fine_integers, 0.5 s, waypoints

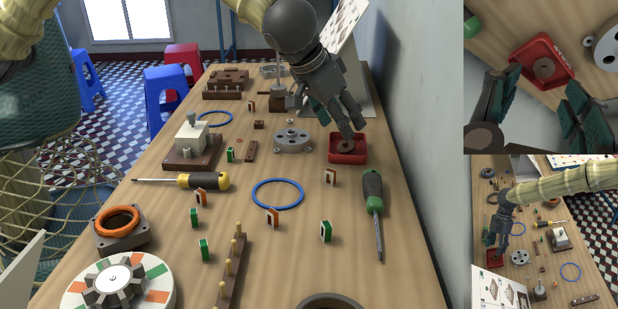R 856 -698 82, 48 13 -86, -26 97 0, 60. Camera 562 -1341 423, 10 86 -51, 98 -16 -8
85575,-69788,8192,-3395,25969,982,6027

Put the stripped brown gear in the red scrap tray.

82492,-70558,16182,-3395,25973,989,6997
